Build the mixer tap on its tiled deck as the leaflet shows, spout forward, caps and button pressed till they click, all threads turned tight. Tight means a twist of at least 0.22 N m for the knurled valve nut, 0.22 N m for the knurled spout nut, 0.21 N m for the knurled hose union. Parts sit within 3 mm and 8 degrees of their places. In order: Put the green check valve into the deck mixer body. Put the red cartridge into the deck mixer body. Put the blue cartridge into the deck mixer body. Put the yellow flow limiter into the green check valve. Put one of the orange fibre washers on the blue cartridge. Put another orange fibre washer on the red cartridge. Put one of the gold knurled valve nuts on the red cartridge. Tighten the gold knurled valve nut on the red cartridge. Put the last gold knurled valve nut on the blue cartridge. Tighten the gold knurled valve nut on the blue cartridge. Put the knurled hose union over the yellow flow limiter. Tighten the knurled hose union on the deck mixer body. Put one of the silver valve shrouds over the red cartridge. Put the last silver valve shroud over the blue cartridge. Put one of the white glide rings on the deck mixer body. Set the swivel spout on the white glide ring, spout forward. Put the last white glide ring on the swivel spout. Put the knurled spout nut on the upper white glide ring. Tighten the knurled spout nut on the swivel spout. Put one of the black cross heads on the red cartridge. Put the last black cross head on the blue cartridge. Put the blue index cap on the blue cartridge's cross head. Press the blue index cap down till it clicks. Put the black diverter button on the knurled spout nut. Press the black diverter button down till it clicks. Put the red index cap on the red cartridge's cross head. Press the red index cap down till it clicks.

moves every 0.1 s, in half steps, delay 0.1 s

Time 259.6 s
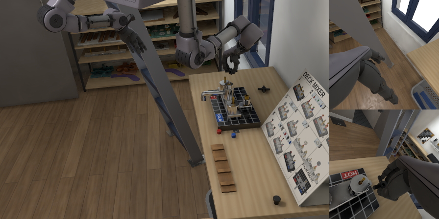C535 R563687588501600500436500577024t515529624i522567625m505567625r488543555l472540551e515636527 L458669625543584467491467406096t515512623i526395624m505394625r484394622l460398603e384599558

R464496462499482502500
R482504480
hold
hold
hold
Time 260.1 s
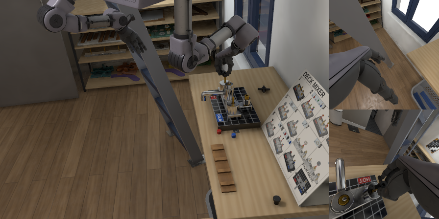C535 R555686580500600500426500568024t515529624i522567625m505567625r488543555l472540551e510636522 L458669625543584467491468406096t515512623i526395624m505394625r484394622l460398603e384599558

R501504502500496500500
R501510504500494500500
R501514504
R500516500
R500512500
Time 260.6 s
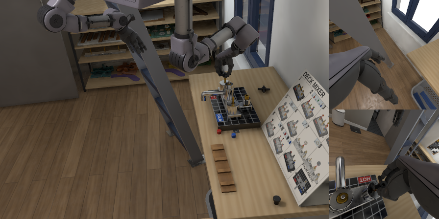C535 R555688580500600499425500566024t515528624i522567625m505567625r488543555l472540551e510636523 L458669625543584467491468406096t515512623i526395624m505394625r484394622l460398603e384599557

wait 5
R499498502
hold
hold
hold
R499510502t501510498i500495499m500496499
